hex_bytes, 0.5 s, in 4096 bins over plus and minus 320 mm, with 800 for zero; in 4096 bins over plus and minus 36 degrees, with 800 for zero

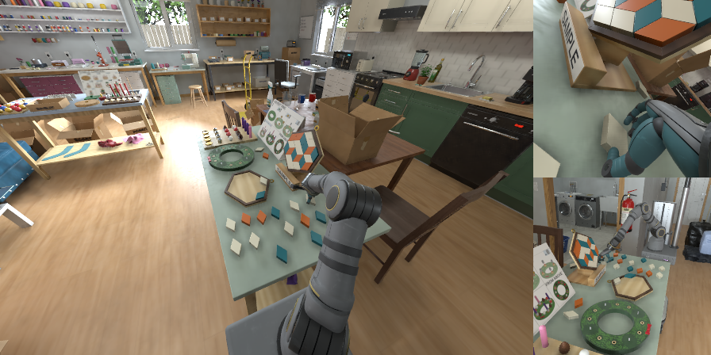R 224 634 613, 0 100 0, 55 0 84, 27, tips 14 12 91, 13 66 92, 5 36 62. Base. Camera 1450, 0 63 78, 100 -1 0

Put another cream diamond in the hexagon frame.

8007FF807800800800C1F80581F8008007E4800800800800800800800
